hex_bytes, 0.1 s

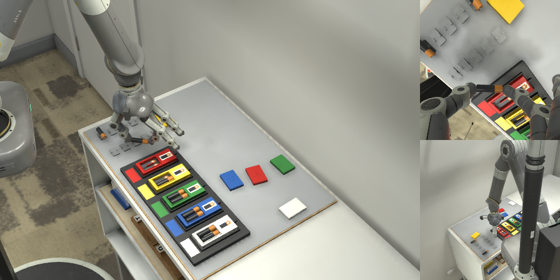R -229 1161 1233, 3 100 0, 99 -3 -17, 47, tips 0 -36 176, 30 113 166, 0 34 178, -30 113 166. Base. Camera 1248, -2 69 72, 100 2 0

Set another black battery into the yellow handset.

71789380480081866ECA9800800800800800800800800800800800800800800800
